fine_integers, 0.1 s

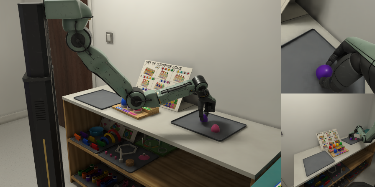R 758 11 807, 0 0 -100, 77 63 0, 20, tips 19 28 148, 20 81 150, 8 52 83, -13 49 74. Camera 45 -1455 1468, 21 93 -31, 97 -23 -1
75828,1121,80728,13452,28375,-8,2010,1886,2765,14836,2013,8131,14971,850,5240,8273,-1347,4873,7416

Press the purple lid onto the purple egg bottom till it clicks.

72676,2567,82815,13449,28408,-5,533,2053,4495,14453,2243,6475,14564,850,5240,7873,-1347,4973,7116
